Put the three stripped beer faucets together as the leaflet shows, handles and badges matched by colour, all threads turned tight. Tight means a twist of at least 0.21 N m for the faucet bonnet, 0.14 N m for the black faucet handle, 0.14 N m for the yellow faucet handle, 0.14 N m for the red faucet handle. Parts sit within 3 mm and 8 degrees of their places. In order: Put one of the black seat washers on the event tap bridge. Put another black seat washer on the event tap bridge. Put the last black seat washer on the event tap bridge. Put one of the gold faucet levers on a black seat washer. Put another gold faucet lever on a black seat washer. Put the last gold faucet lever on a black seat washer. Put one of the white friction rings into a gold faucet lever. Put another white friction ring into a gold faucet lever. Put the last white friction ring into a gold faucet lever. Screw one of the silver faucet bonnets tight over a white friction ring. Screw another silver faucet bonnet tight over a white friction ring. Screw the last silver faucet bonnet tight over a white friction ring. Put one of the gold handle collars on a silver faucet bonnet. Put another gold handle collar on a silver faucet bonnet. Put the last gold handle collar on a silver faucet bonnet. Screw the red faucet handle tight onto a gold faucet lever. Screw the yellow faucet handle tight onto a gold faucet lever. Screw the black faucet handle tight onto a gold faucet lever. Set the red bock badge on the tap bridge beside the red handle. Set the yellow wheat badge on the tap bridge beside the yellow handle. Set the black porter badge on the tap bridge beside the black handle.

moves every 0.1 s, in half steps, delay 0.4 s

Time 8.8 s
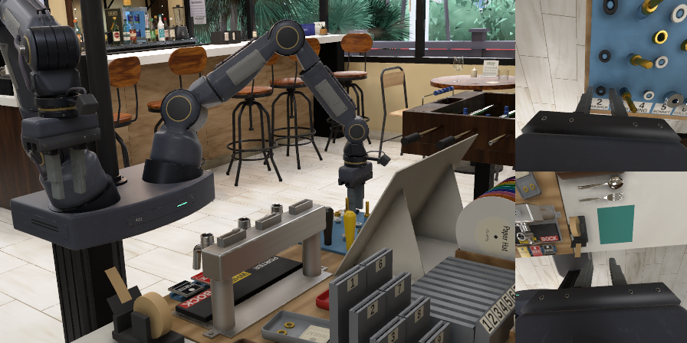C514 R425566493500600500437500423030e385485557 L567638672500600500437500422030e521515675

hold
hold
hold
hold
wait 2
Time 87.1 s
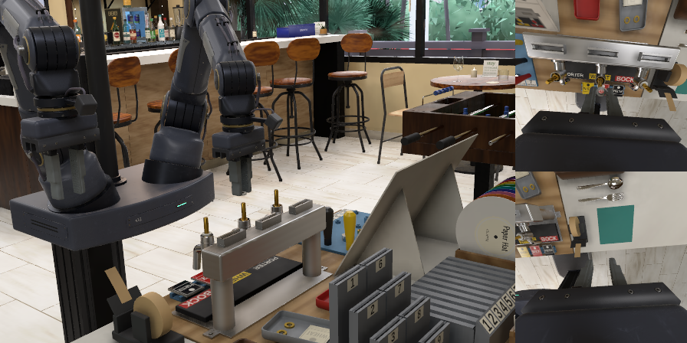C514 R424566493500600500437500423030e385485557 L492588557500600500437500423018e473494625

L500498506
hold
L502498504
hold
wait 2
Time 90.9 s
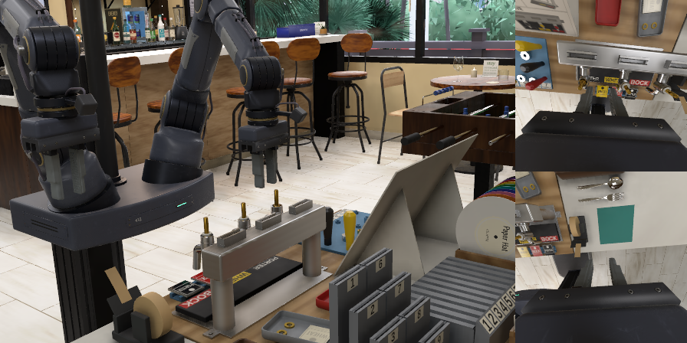C514 R424566493500600500437500423030e385485557 L509587573500600500437500422030e482491637

L595536586
L592540584
L595546586
L590550582
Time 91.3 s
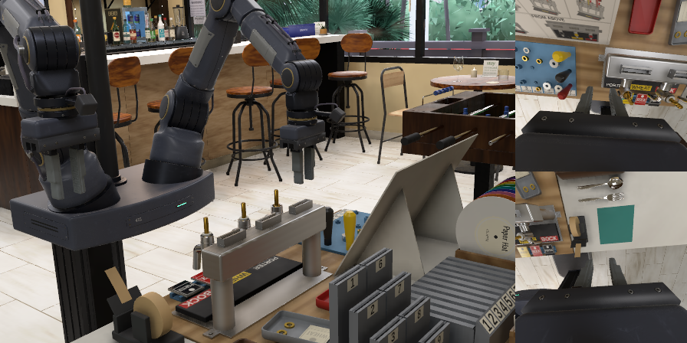C514 R424566493500600500437500423030e385485557 L528592590500600500437500422030e489491644

L589556581
L584562577
L580572573
L572580566
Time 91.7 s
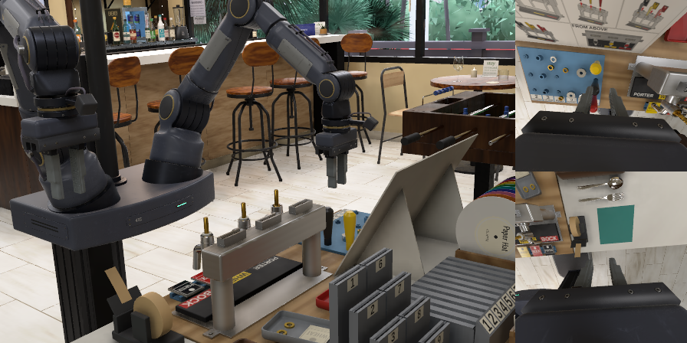C514 R424566493500600500437500423030e385485557 L549601608500600500437500422030e500496649

L553578549500502497500
L536574535
L518554516
L505536507500500500500
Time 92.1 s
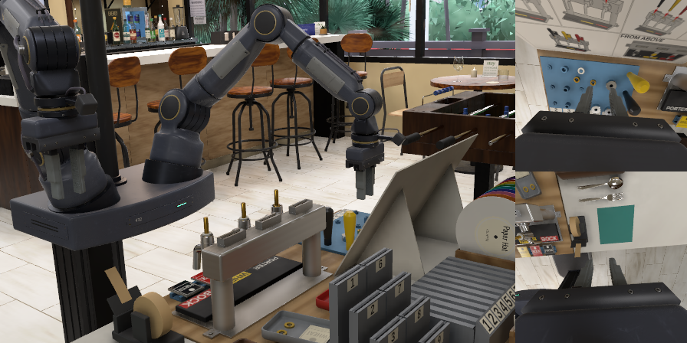C514 R424566493500600500437500423030e385485557 L567615626500600500437500422030e513508653

L499516501
hold
hold
hold
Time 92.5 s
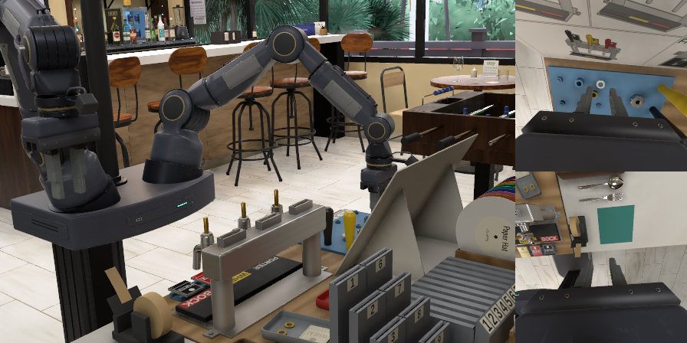C514 R425566493500600500437500423030e385485557 L576631634500600500437500423030e522520655

hold
hold
L499496499
hold
L497498500
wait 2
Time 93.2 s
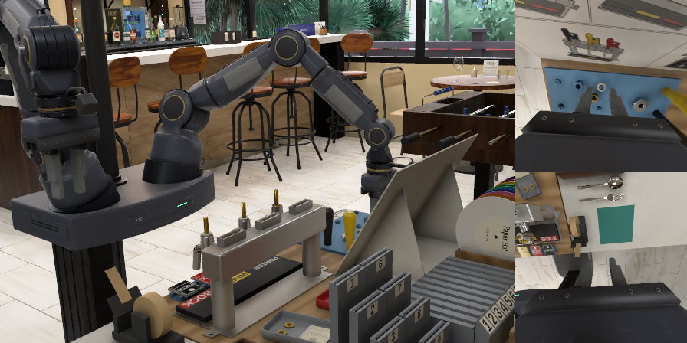C514 R425566493500600500437500423030e385485557 L576633634500600500437500423030e523521654

L500508500
L500516500
L497520500
L497516500
L499512501
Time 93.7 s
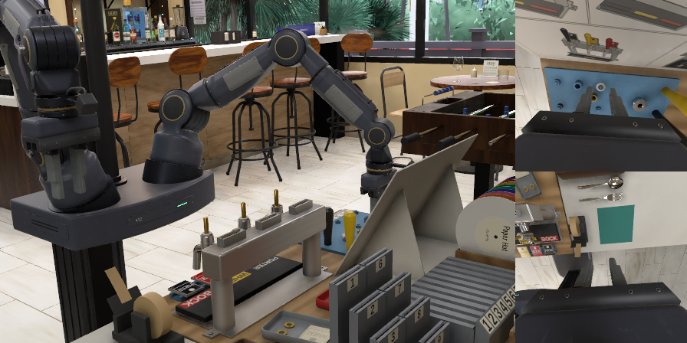C514 R424566493500600500437500423030e385485557 L576633633500600500437500423030e522521654

L500506503
L499502501
hold
L499498501500500500470
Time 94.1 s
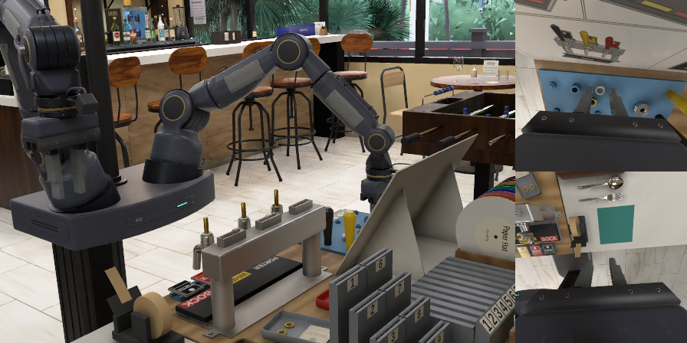C514 R425566493500600500437500423030e385485557 L576638633500600500437500423030e524524654

L499498501
hold
hold
hold
hold
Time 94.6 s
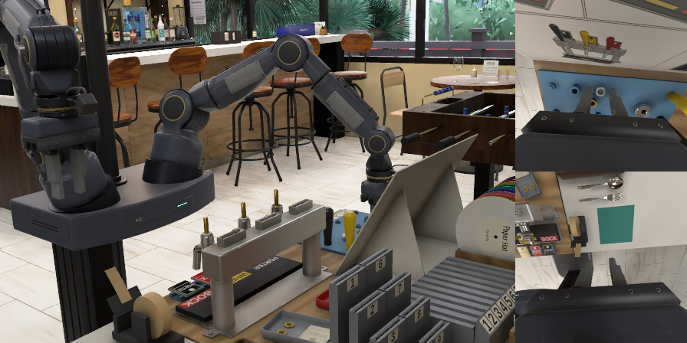C514 R424566493500600500437500423030e385485557 L576638633500600500437500423030e524524654

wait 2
L497478500
L493454496
L476422482
L455398466
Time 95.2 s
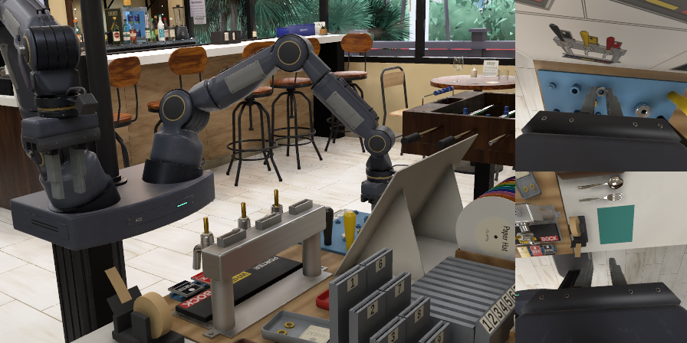C514 R425566493500600500437500423030e385485557 L576638633500600500437500423018e524524654

L438394453
L423400442
L415412436
L408418426
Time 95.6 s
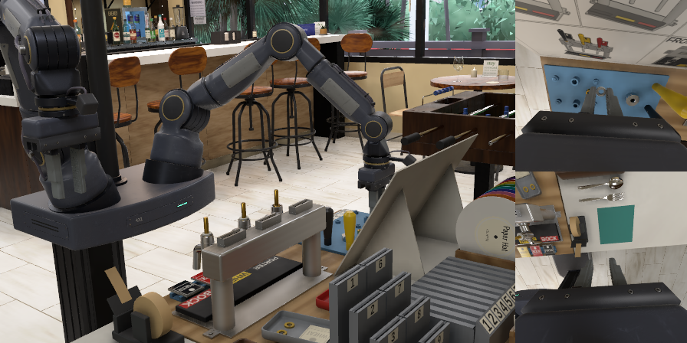C514 R425566493499600500437500423030e385485557 L573626630500600500437500423018e520517654

L406428425
L402432424
L402440424e442466481
L399446421
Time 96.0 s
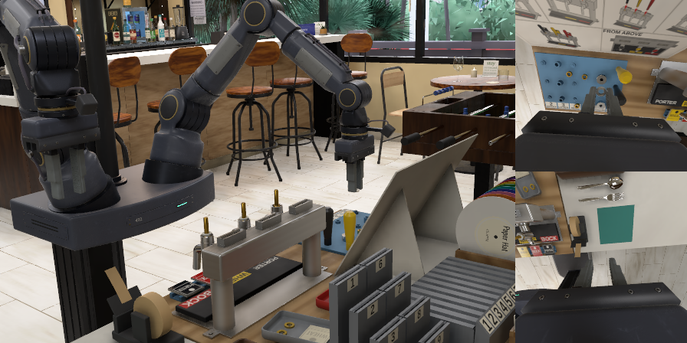C514 R424566493500600500437500423030e385485557 L556605617501600500437501423018e506500653

L394452417
L399462421
L406478428
L421496438
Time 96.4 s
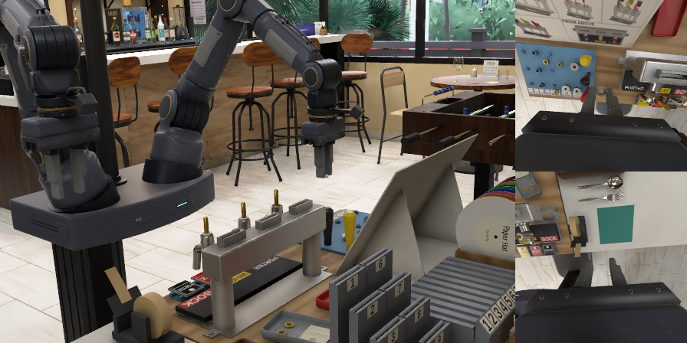C514 R424566493500600500437500423030e385485557 L535591599500600500437500423018e492491650

L451512462
L475520483
L491514498499498501500
L499504501
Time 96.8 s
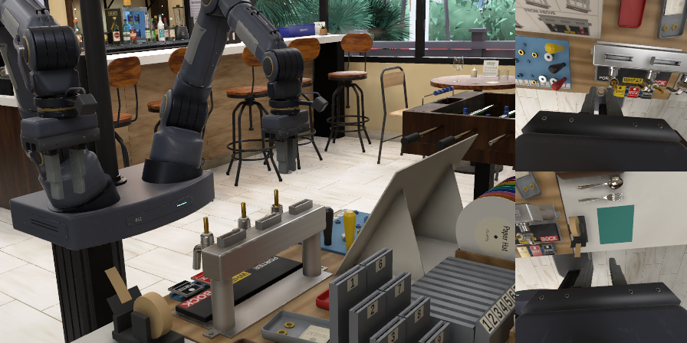C514 R424566493500600500437500423030e385485557 L514584582501600501437501423018e483488644

hold
hold
hold
hold
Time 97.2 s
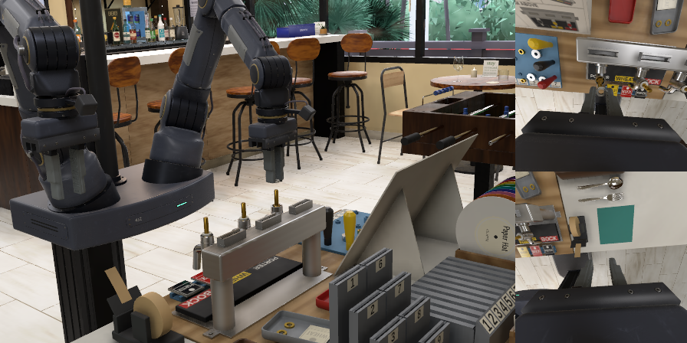C514 R424566493500600500437500423030e385485557 L509588578500600500437500422018e481489639

hold
L502500504
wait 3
L499508504
L499518504
L499528504
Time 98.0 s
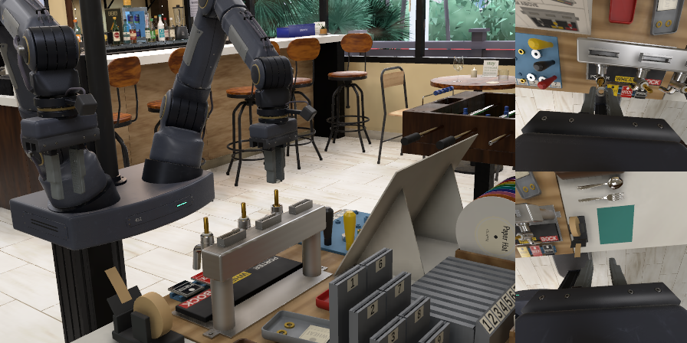C514 R424566493500600500437500423030e385485557 L509588578500600500437500422018e481489640

L499532504
L500534503
L500532503
L499528501
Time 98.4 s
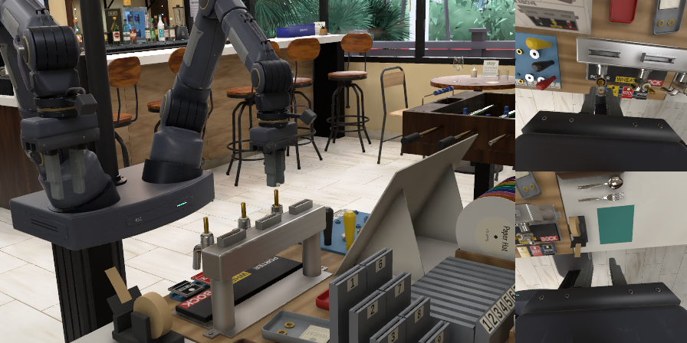C514 R424566493500600500437500423030e385485557 L509590578500600500437500422018e481489639

L499522501
L499514501
L500508503
L500502503
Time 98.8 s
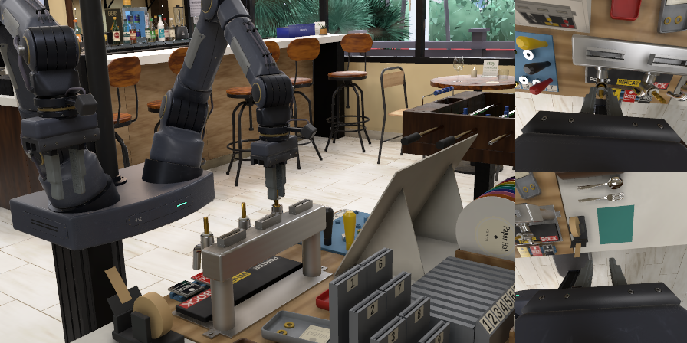C514 R424566493500600500437500423030e385485557 L509598579500600500437500422018e483491636

hold
hold
L500498503500500500512
hold
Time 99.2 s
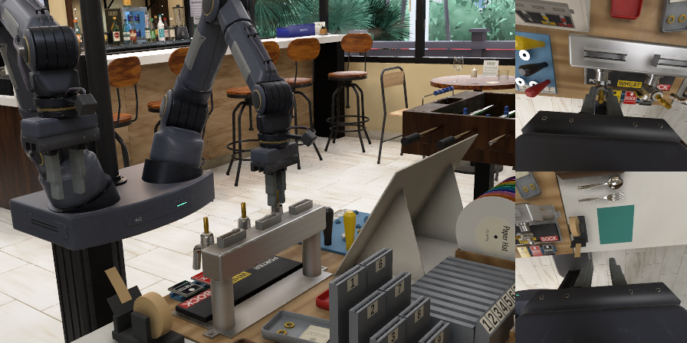C514 R424566493500600500437500423030e385485557 L509601578500600500437500422018e484493634

hold
hold
hold
hold
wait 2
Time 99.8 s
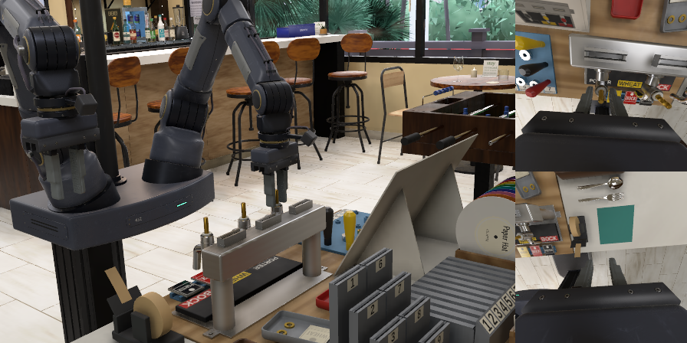C514 R424566493500600500437500423030e385485557 L509601579500600500437500422030e484493634

L499482501
L499464504
L501446508
L508440518500498500512
L523458547500492500500
L539482577500486500500
L549506599500482500500
